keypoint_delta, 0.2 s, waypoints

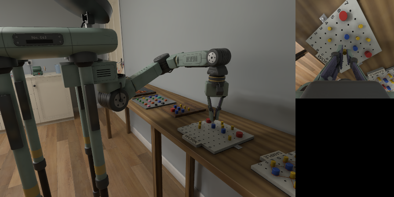R 274 295 713, -1 100 1, 98 1 -19, 10. Base. Camera 383, -1 28 96, 100 4 0

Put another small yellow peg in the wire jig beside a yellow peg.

R500520440510500498490500502 B500500500
